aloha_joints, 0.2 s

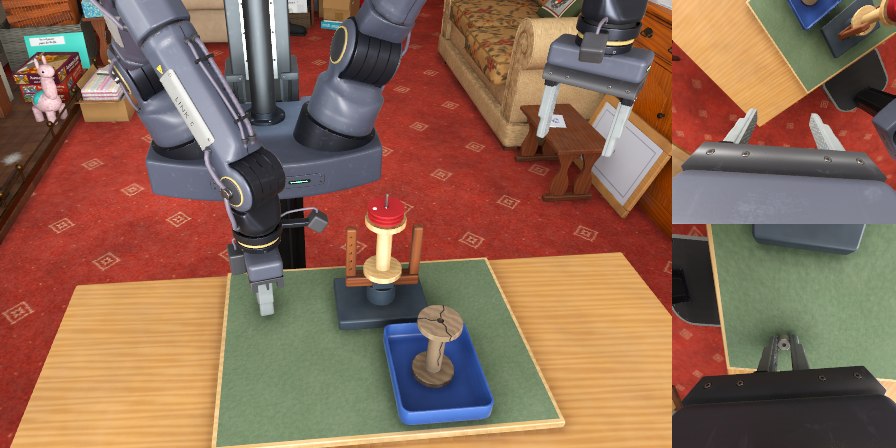R joints -25 56 -3 95 -25 39 125, 459 -14 27, 0 0 -100, 99 16 0, 17. L joints 10 20 -9 73 -16 82 -60, 470 417 293, 0 0 -100, -69 -72 1, 76. Torso joints 521. Base. Camera 1091 20 642, -80 10 -60, 12 99 0
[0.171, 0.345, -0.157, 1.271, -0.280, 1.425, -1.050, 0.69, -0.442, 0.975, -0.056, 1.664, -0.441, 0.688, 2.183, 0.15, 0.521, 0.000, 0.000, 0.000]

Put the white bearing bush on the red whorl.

[0.171, 0.344, -0.157, 1.272, -0.280, 1.425, -1.050, 0.69, -0.449, 0.951, -0.051, 1.664, -0.433, 0.713, 2.179, 0.00, 0.521, 0.000, 0.000, 0.000]
